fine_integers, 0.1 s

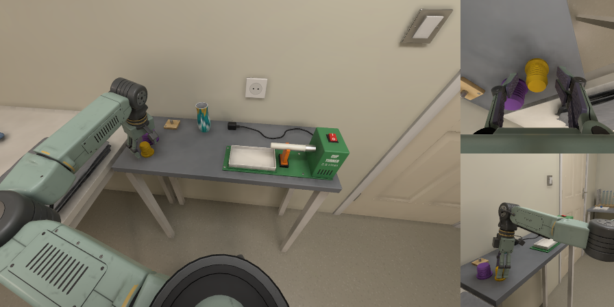R 779 244 39, 18 19 -97, -71 71 0, 70. Base. Head -8 46. Camera 236 -11 523, 69 -10 -72, -14 -99 0
77892,24438,3854,-11069,26754,1509,6979,0,0,0,-1383,8054

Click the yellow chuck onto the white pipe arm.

77919,24435,3871,-11068,26752,1492,2976,-1,-18,-6,-1379,8052
